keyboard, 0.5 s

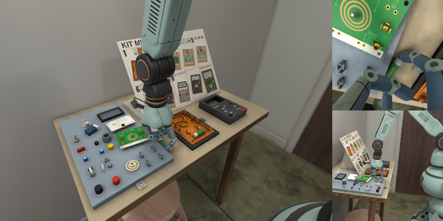R -30 398 415, -1 100 0, 91 1 41, 47, tips 0 29 102, 29 16 147, -30 15 147. Camera 399, -1 55 83, 100 1 0

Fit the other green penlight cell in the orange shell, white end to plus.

> d38 r23 w9 e21 x15
